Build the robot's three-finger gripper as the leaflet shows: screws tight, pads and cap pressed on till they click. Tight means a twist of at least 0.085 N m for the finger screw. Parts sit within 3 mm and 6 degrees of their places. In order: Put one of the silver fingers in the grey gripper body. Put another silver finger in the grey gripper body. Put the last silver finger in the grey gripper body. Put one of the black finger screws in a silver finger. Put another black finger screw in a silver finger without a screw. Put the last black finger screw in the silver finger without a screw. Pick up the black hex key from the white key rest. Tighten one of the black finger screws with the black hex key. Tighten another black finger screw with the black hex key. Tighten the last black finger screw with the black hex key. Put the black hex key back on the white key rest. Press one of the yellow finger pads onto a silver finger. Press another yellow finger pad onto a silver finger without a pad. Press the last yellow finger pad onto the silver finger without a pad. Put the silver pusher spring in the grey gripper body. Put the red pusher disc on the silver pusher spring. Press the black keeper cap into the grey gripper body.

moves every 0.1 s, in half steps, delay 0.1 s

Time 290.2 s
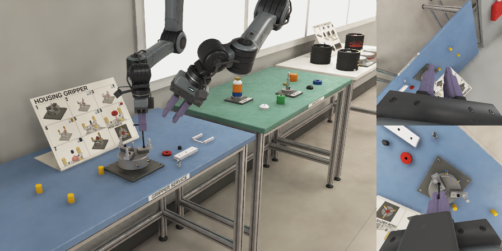C521 R459642610500600500496500400004e488572691 L490597519445582515417445496023e569531577

R500500500500614498500
R500500500500614498500
R500502498500614500500
R500502498498614500500
R500502500498614500500
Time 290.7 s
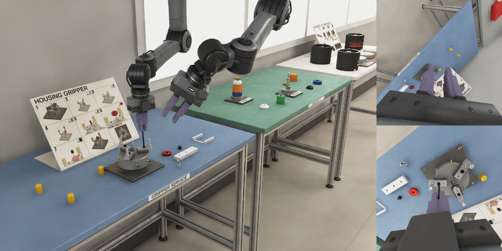C521 R459642610500600501409500458004e493571692 L490597519445582515417445496023e569531577

R500502500498612500500
R500502498500612500500
R500502498500614500500
R500502498500614502500
R498502500500614502500
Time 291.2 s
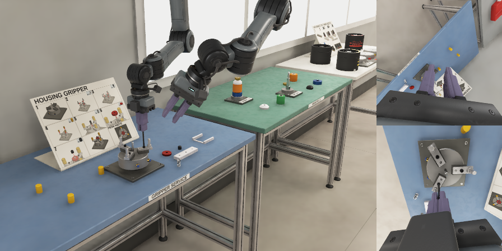C521 R459642610501600501421500561004e497571690 L490597519445582515417445496023e569531577

R498502500499614502500e514502472
R498502500500614502500
R500502500500612502500
R498502500500612500500
R500502500500614500500
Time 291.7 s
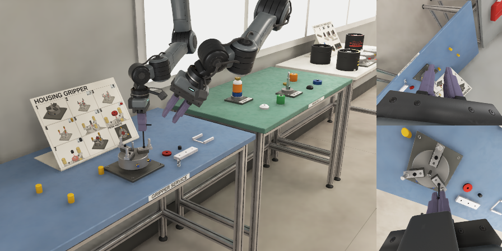C521 R459642610500600500518500598004e500572683 L490597519445582515417445496023e569531577

R500502500500614500500e527494458
R502502500500614500500e516496480
R502502500500612500500e505498497
R502502500500612500500e504498499
R500502500500608500500e503498497
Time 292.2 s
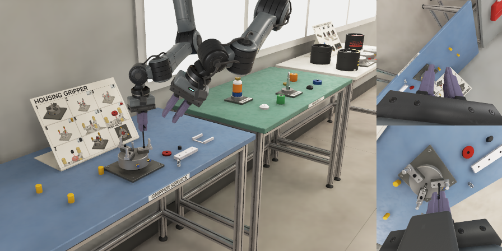C521 R459642610500600500592500539004e504571675 L490597519445582515417445496023e569531577

R500502500500582500500e502500500
R500502500500554500500e503500497
R500502498500542500500e502500500
R500502498500540500500e499500502
R500502500500538500500e502500500
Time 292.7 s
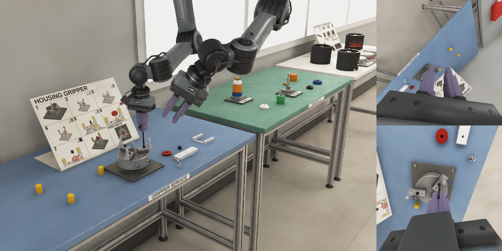C521 R460642610500600500591500459004e504571675 L490597519445582515417445496023e569531577

R500502500500538500500e504498499
R500502500500540500500e505498497
R500502500500538500500e505498495
R500502500500524500500
hold
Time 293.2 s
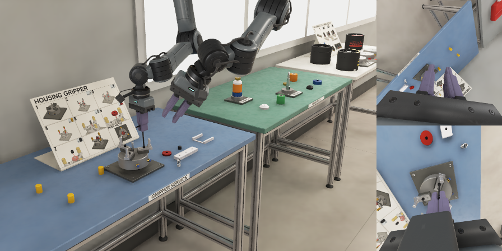C521 R460642610500600500571500429005e505571675 L490597519445582515417445496023e569531577

hold
R500502500500486500500
R500500500500472500500
R500496500500478500500
R500488500
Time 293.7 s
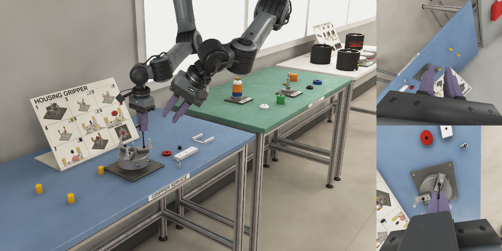C521 R460642610500600500575500434005e504571676 L490597519445582515417445496023e569531577

R498478499e459506525
R498472500500494498500e445506534
R499478502500472498500e458504531
R502488500500444500500e481500525
R502494500500416500500e492498527
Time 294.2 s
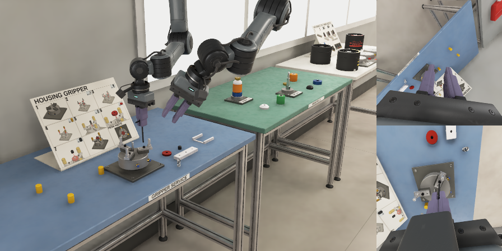C521 R459637610500600500583500444004e494572683 L490597519445582515417445496023e569532577

R498496500500394500500
R496494501500388500500
R500494500500386498500
R500494500500386498500
R500494498498392500500 L500502502
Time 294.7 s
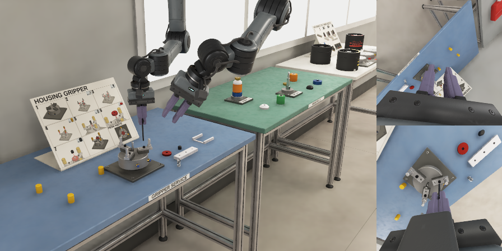C521 R459635610500600500593500536004e493572689 L490597519445582515417445496023e569531577

R503486489494424501500 L507518511499500502500
R511480479492454500500 L512536524496500507500
R516482471488458501500 L519554536494498510500
R515490468483448504500 L523562544493498512500
R515494468479442507500 L523562544493500514500
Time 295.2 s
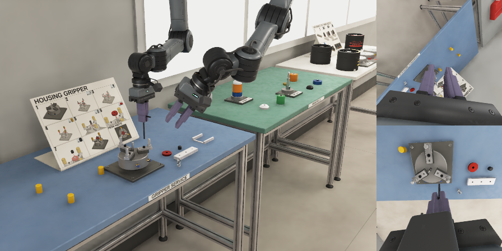C521 R461632606500600494548505588004e496571691 L492604524441580512419441497023e572541583

R516496465480440509500 L522556538495500512500
R516496465481440513500 L514538525496498509500
R514498466479442515500 L508524517
R514498466479442515500e518496508 L504514509499500502500
R516496465480442517500e504498509
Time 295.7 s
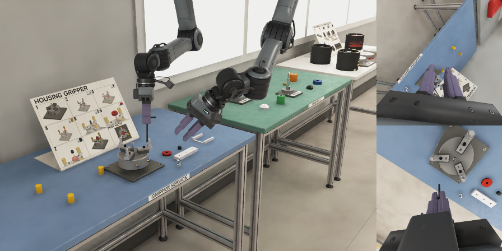C521 R465631597498597475492525597004e506570691 L497616533434575508425434499023e578554595

R513498468481442521500e493500514
R515498468479444524500e483500516
R516498465480446526500e466502521
R514498466480446528500e451502520
R515498468480446530500e443502520
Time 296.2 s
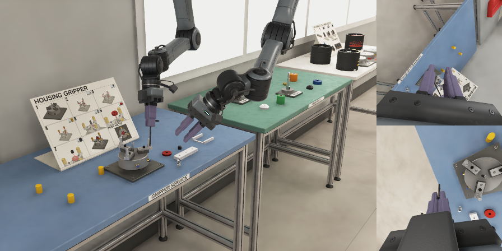C521 R470630587497590456438533571004e502570696 L498617533434574508425434499023e578554595

R515496468480448530500e438500517
R515496468481450531500e435498512
R514496466482450535500e438496507
R515496468480452538500
R517496467481454540500
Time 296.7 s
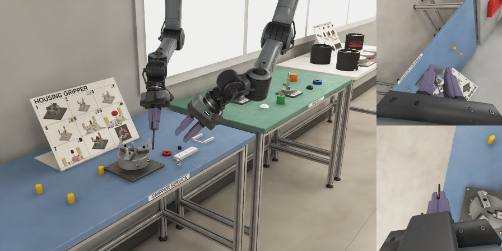C521 R473629578497580440405516526004e485570700 L497617533434574508425434499023e578554595

R515498468481456542500e461496493
R515496468481458542500e471498491
R517496469482458544500e470498487
R515494468481460548500
R515494468481462548500
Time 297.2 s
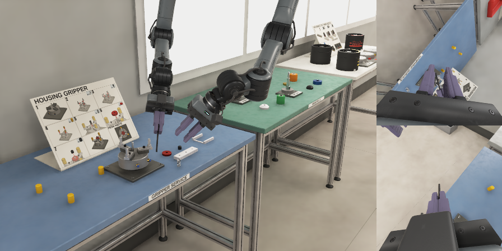C521 R478628569496566425404477484004e474569697 L497617533434574508425434499023e578554595

R515496470481464550500
R515496470481466550500
R515496470482468552500
R515494468482470554500
R515494470482472554500
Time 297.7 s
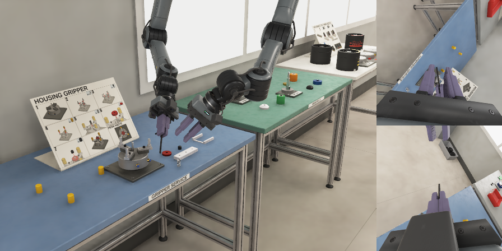C521 R482627560496550414436432464004e467568690 L497617533434574508425434499023e578554595

R515496470483474556500
R515496470481476558500
R517494469481478558500
R517494469483480558500
R517494469483484558500
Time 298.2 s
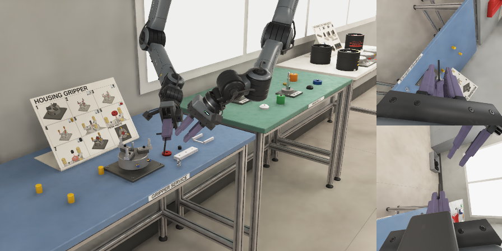C521 R486626551495532406491406468004e466569680 L497617533434574508425434499023e578554595

R515496470482486560500
R516496471482488560500
R516494471482490560500 L498502500
R514494474485492555500 L484518502
R513496476487494547500 L470534503
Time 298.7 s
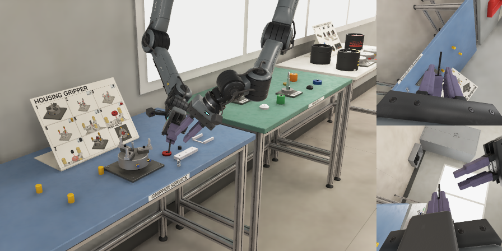C521 R490624543495513401548413486004e471569667 L497617533434574508425434499023e578554595

R505498486493498529500 L466536502
L472530503
R500500500 L484516502
hold
hold
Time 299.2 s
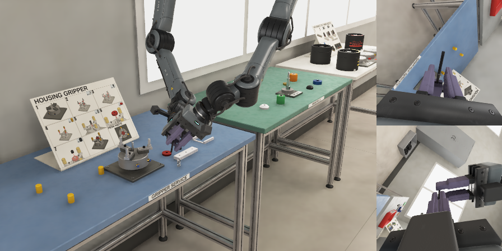C521 R492624540495506400567426492004e475568661 L490625534434574509425433499023e575550591

hold
R498500500500500500490 L500502500
L502502500502500501478
hold
hold
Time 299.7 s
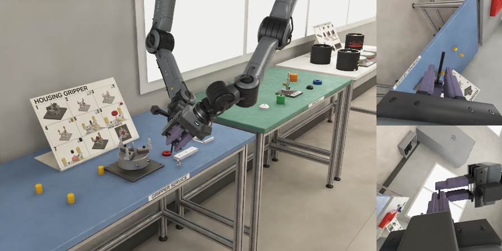C521 R492624540495506400567426492004e475568661 L490625534433574509426433499023e575549590

hold
hold
hold
R500500500500500500522
hold
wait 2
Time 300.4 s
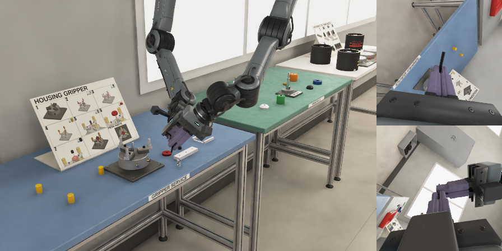C521 R492624540495506400567426492004e475568661 L490625534433574509426433498005e575549590

hold
hold
R500500502
R501500514
R501498529
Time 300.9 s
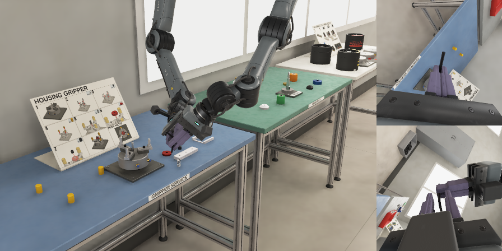C521 R492623540495506400567426492026e475568661 L491625533433574509426433499005e575549590

R502498549
R502496559
R495490557
R484478545 L501500504
R464460529508502508500 L503502520493506498500e502526534
